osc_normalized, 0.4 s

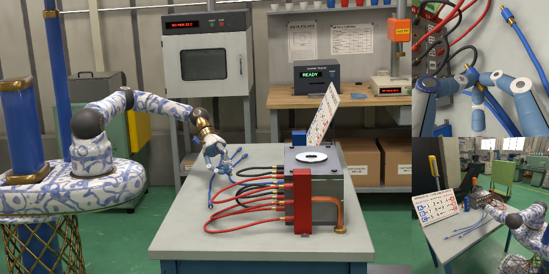R 512 38 924, 34 -71 -62, -28 55 -79, 9, tips 0 -15 142, 10 2 143, -12 3 144. Base. Camera 535 -1761 1525, -4 97 -26, 100 3 -6

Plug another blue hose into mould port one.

[0.031, -0.016, 0.175, 0.168, 0.111, 0.389, 0.92, 0.000, 0.000, 0.000, -0.001, 0.007, 0.000, 0.006, 0.006, -0.010, 0.000, 0.000, 0.000]
